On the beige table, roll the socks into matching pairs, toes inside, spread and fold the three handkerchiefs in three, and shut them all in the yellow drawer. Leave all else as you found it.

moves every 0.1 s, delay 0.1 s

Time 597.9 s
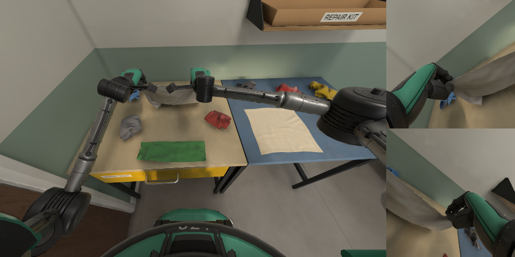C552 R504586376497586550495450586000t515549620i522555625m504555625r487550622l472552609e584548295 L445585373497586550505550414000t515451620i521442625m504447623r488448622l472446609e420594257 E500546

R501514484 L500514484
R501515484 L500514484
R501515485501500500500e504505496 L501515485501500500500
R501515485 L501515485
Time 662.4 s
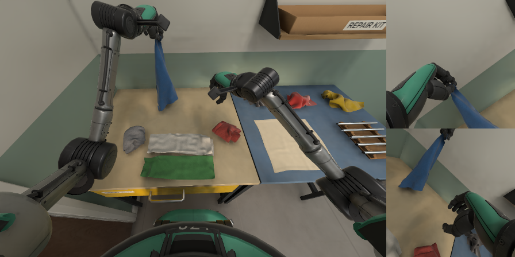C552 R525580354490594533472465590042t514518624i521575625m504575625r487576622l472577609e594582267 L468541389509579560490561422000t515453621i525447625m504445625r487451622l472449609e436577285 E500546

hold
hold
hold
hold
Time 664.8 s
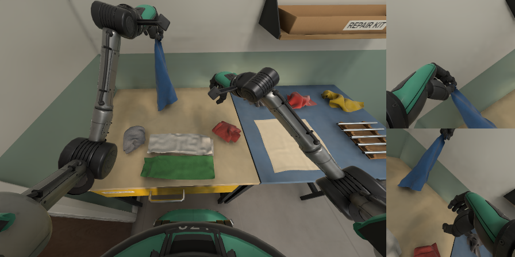C552 R525580354490594533472465590042t514518624i521575625m504575625r487576622l472577609e594582267 L468540389509579561490561422000t515453621i525447625m504445625r487451622l472449609e436577285 E500546

hold
hold
hold
hold
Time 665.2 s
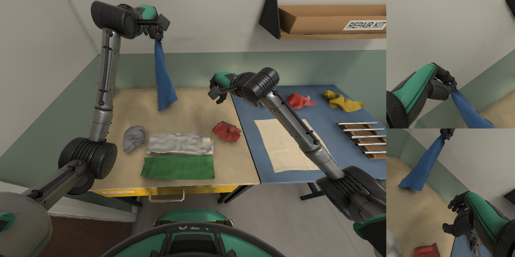C552 R525580354490594533472465590042t514518624i521575625m504575625r487576622l472577609e594582267 L468540389509579561490561422000t515453621i525447625m504445625r487451622l472449609e436577285 E500546

hold
L501499497500506500500e487497500
L502498495500513500500e476494500
L501497493500516500500e475493499
L501497493499517500500e482494499
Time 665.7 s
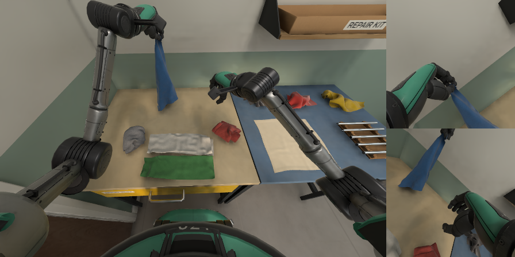C552 R525580354490594533472465590042t514518624i521575625m504575625r487576622l472577609e594582267 L469540388513579560483561423000t515453621i525447625m504445625r487451622l472449609e432575285 E500546

L502496493499517500500
L502497493500517500500
L502496493500517500500
L502497493500517500500
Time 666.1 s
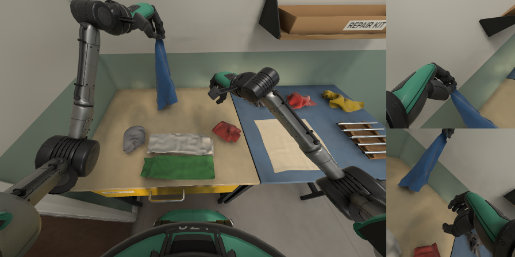C552 R525580354490594533472465590042t514518624i521575625m504575625r487576622l472577609e594582267 L470539385526580554465560428000t515453621i525447625m504445625r487451622l472449609e426573285 E500546

L502496493500516500500
L502498493499516501500
L503497494499517501500m501509496
L503497494500517500500
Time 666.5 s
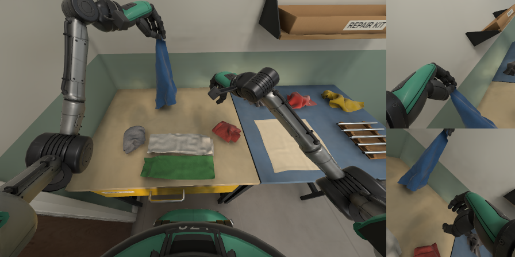C552 R525580354490594533472465590042t514518624i521575625m504575625r487576622l472577609e594582267 L472538382537580547449560438000t515453621i525448625m504445625r487451622l472449609e423570286 E500546

L503497494500516500500
L503497493499516500500
L504496494499517500500
L504497494499517500500
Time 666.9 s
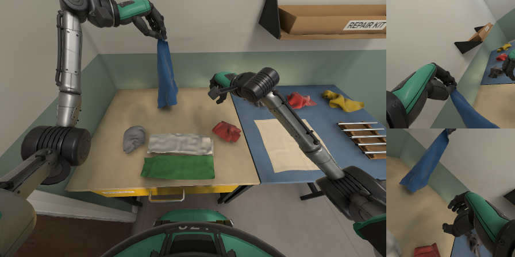C552 R525580354490594533472465590042t514518624i521575625m504575625r487576622l472577609e594582267 L473537379546581537436559451000t515453621i524448625m504444625r487451622l472449609e423566288 E500546

L503497494500516500500
L503497493500516500500
L504497493500517501500
L504497494499517501500
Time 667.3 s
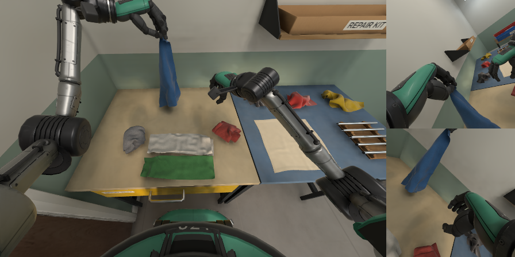C552 R525580354490594533472465590042t514518624i521575625m504575625r487576622l472577609e594582267 L475536376554581525426559467000t514453621i524448625m504444625r487451622l472449609e425561292 E500546

L504497494499516501500
L504497494499516500500
L504497494500517500500
L504497494500516501500
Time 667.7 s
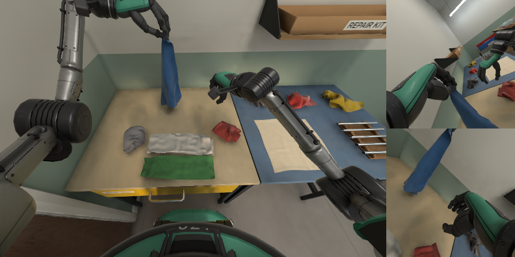C552 R525580354490594533472465590042t514518624i521575625m504575625r487576622l472577609e594582267 L476535373557581511420558485000t514453621i524448625m504444625r487451622l472449609e429552296 E500546

L503498496500510501500
hold
hold
hold
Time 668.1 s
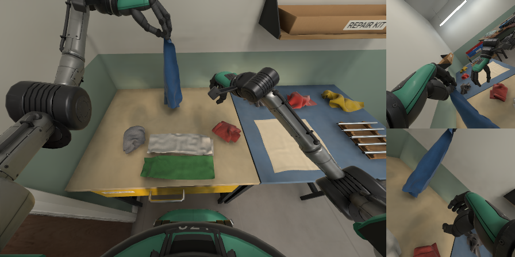C552 R525580354490594533472465590042t514518624i521575625m504575625r487576622l472577609e594582267 L477534371558582502418558497000t514453621i524448625m504444625r487451622l472449609e431545299 E500546

hold
hold
hold
hold
